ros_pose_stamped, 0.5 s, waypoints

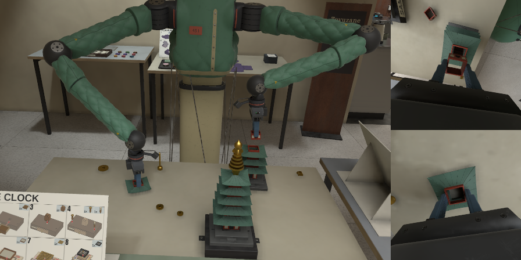R 608 -280 30, 0 0 -100, 94 35 0, 43. L 536 237 263, 7 7 -100, -100 4 -7, 40. Base. Camera 1816 -13 889, -90 -1 -44, -2 100 3
right_pose: {position: {x: 0.6077, y: -0.2801, z: 0.0301}, orientation: {x: -0.572, y: -0.821, z: 0.001, w: 0.000}}
right_gripper: {position: 0.0427}
left_pose: {position: {x: 0.5358, y: 0.2373, z: 0.2634}, orientation: {x: -0.691, y: 0.721, z: -0.001, w: 0.049}}
left_gripper: {position: 0.0402}
base: {forward: 0.0000, left: 0.0000, turn_left: 0.000}

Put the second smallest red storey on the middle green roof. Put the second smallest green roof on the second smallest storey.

right_pose: {position: {x: 0.6078, y: -0.2797, z: 0.0297}, orientation: {x: -0.571, y: -0.821, z: 0.001, w: 0.000}}
right_gripper: {position: 0.0313}
left_pose: {position: {x: 0.5331, y: 0.2365, z: 0.2222}, orientation: {x: -0.694, y: 0.718, z: 0.000, w: 0.049}}
left_gripper: {position: 0.0298}
